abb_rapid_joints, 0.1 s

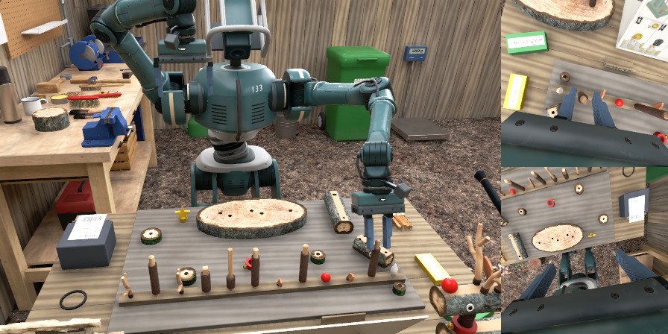R joints 156 28 -122 86 -36 102 -134, 385 -159 1282, 0 0 -100, 0 -100 0, 110. L joints 108 34 -122 67 -79 56 -149, 665 275 984, 41 -1 -91, 0 -100 0, 30. Torso joints 385. Base. Camera 1350 -120 1556, -88 12 -46, 13 99 1
T_ROB_R: MoveAbsJ [155.9,28.0,-122.5,85.5,-36.0,101.8,-133.9], vmax, fine, tool0;
T_ROB_R: g_MoveTo 110.0;
T_ROB_L: MoveAbsJ [108.1,33.9,-121.8,66.5,-79.4,55.5,-149.4], vmax, fine, tool0;
T_ROB_L: g_MoveTo 29.7;
Set_torso [385.0];
Set_base [0.0,0.0,0.0];

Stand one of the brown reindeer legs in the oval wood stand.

T_ROB_L: g_MoveTo 0.0;
Set_base [-0.1,0.1,0.0];
